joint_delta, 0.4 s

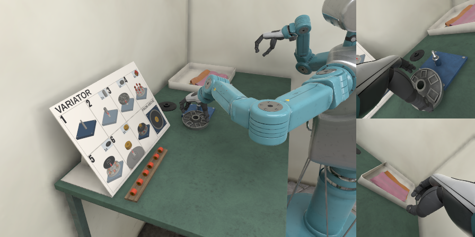R joints 72 30 -26 135 36 -112 42, 533 -170 204, 34 5 -94, 93 15 35, 24, tips 15 27 124, 21 66 125, 4 66 125. L joints 83 85 -71 119 64 -48 48, 540 355 51, 10 -19 -98, -99 -3 -10, 96, tips 16 11 123, 21 -104 125, 4 -105 125. Torso joints 160. Base. Camera -22 1084 565, 58 -64 -50, -74 -67 0

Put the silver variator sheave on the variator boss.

Rt500500500m500499500 L511464515515464365657500t500501501i500500500m500500500
